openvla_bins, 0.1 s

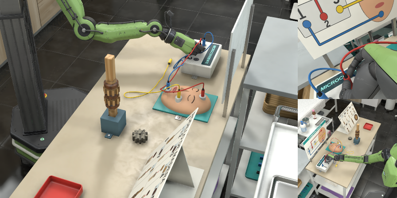R 224 -220 1944, 71 17 68, 53 52 -67, 2, tips 19 34 107, 19 57 108, 7 45 63, -10 43 56. Base. Camera 1155, 0 -77 -64

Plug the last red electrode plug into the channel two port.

128 129 128 125 125 132 0 128 128 128 128 128 128 128 128 128 128 128 127 128 128 128
